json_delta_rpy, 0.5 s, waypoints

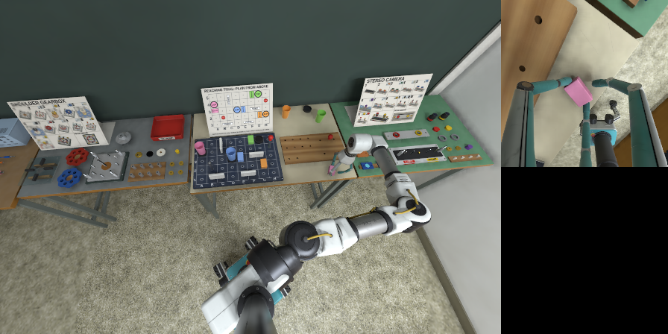R 177 -745 19, 0 0 -100, -87 50 0, 51, tips 0 -36 199, 21 12 197, -28 21 199. Base. Head -36 62. Camera 59 -51 1033, 38 -27 -89, -59 -81 -1

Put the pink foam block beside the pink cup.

{"arm": {"position": {"x": 0.1, "y": 0.0, "z": 38.2}, "grip": 0.23, "thumb": {"thumb_x": 0.0, "thumb_y": 4.3, "thumb_z": 0.2}, "index": {"index_x": 4.9, "index_y": 3.5, "index_z": 2.1}, "middle": {"middle_x": 0.5, "middle_y": -8.6, "middle_z": -0.4}}, "base": {"forward": 0.0, "left": 0.2, "turn_left": 0.0}, "head": {"pan": 0.1, "tilt": 0.0}}
